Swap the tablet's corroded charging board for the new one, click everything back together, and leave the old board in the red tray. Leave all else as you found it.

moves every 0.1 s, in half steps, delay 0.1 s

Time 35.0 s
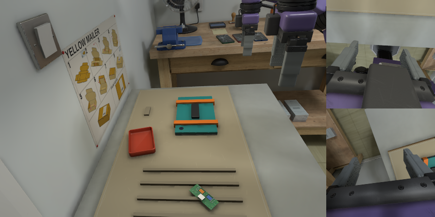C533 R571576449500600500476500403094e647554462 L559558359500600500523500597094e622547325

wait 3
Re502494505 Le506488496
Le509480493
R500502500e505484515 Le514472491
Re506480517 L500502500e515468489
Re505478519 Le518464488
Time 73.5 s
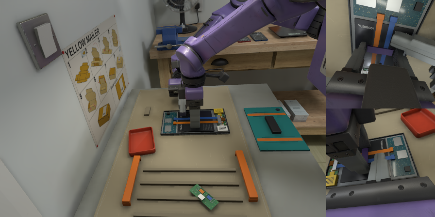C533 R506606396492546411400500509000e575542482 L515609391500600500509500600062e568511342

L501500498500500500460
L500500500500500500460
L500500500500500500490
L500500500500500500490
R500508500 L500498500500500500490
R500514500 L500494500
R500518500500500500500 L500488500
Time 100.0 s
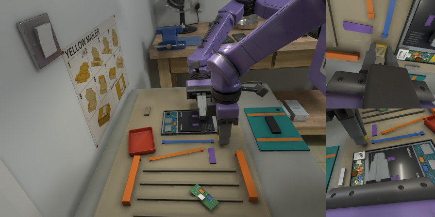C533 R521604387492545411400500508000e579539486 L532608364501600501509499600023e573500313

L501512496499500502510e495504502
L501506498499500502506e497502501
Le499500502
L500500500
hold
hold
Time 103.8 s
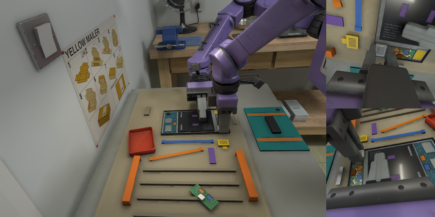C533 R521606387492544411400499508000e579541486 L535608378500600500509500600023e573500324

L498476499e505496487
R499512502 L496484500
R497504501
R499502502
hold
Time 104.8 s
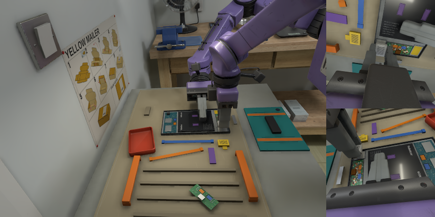C533 R521606387492545411400500508000e580539487 L535604377500600500509500600023e574499321

R509456570 L534508425500502500500
R511452591 L538522421
R512450604 L533530429498502499500
R511456608e566488550 L522532451
R508462603 L513530473e496504490
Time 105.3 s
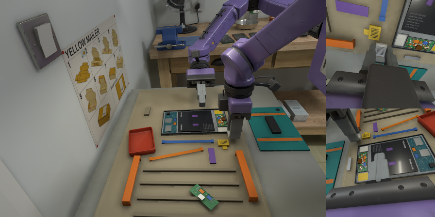C533 R523598400492545411400500509000e587535493 L540606365500600501509499600023e578496314

R509474585
R506486565 L502512494499500502510
R503494540 L501504496499500502507
hold
R501500509 L500500500500500500500
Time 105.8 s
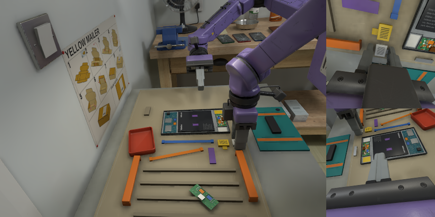C533 R524593416492545411400500509000e597535500 L542610362499600500510500600029e578497313

hold
hold
hold
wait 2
L499484508
L495468524
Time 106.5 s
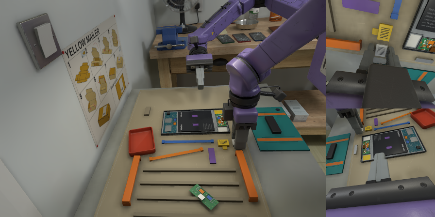C533 R524593417492545411400500508000e597535500 L542610362500600500510500600030e578497313

L487460559
L481462596500498500500
L474476623
L473492631501498498492e466532590
L478510614e466536579
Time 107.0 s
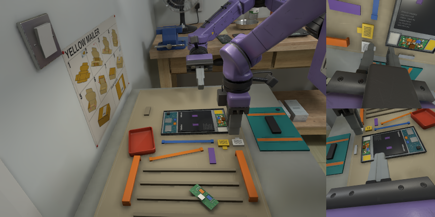C533 R524593417492545411400500508000e597535500 L539604373499600500509501600030e577497320

L484520584e471536562
L491520550e482524540
Le490514520
hold
hold
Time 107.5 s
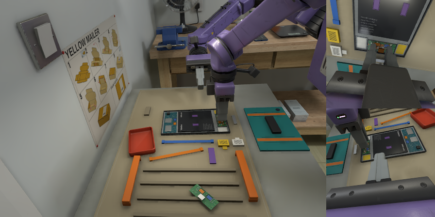C533 R524593417492545411400500508000e597535500 L536606389500600500509500600022e572503331

hold
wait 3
L500510500
L501518498500498500500
L501518498
hold
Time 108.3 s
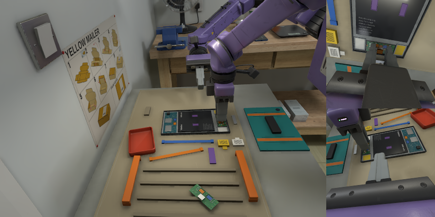C533 R524593417492545411400500508000e597535500 L536607390500600500508500600022e572503332

L500506500
hold
hold
L500500500500500500478
hold
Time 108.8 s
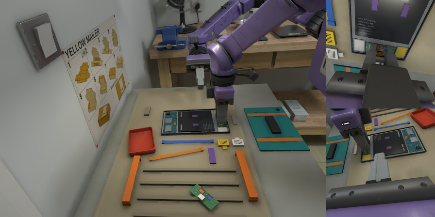C533 R524593417492545411400500508000e597535500 L536609389500600500508500600022e571504332

hold
hold
L500496500
L493482497
L477466493
L445456482501502503500
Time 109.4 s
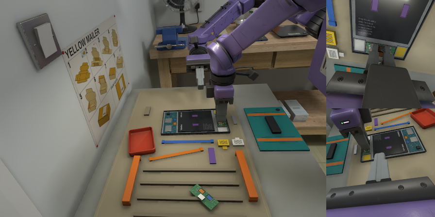C533 R524593417492545411400500508000e597535500 L535608389500600500508500600013e571504332

L411454471
L378460460502502505500
L361468455501500507500e458538470
L351476451501500507500
L350482451501500507500
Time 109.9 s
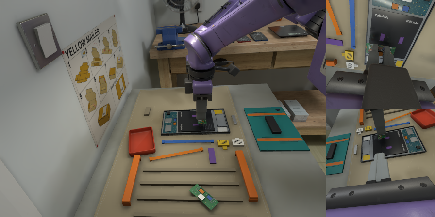C533 R524593417492545411400500508000e597535500 L514600383498600501509499600013e566508326

L348490450501502507500
L350496451503502508500
L351506451
L359514454501500507500
L387524464501500507500
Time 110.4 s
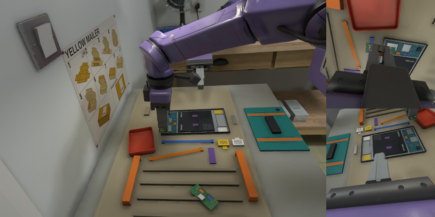C533 R524593417492545411400500509000e597535500 L488599374495600503510498600013e558519326

L418530474
L454524486
L477514493
hold
hold
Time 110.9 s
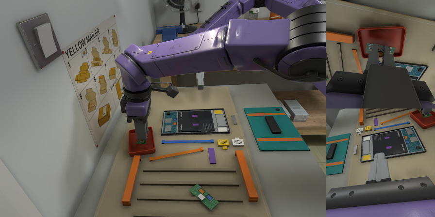C533 R524593417492545411400500508000e597535500 L475603370492600503509497600013e552532330

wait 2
L499512502
L499526502
L499534502
L499532502
L500522500
